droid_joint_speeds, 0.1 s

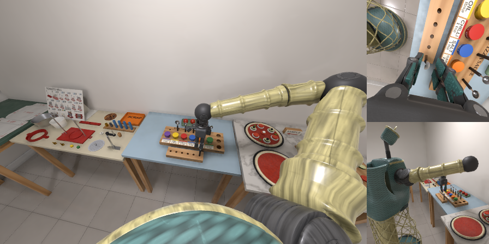R joints 127 68 42 134 -90 -71 6, 521 -316 157, 1 0 -100, 82 -58 1, 32. Torso joints 704. Base. Head -24 41. Camera 127 -35 741, 69 -31 -66, -41 -91 0

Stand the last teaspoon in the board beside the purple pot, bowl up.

[-0.14, -0.01, -0.11, -0.04, -0.20, 0.16, -0.08, 0.71, -0.001, 0.000, 0.000, 0.00, 0.00, 0.00]
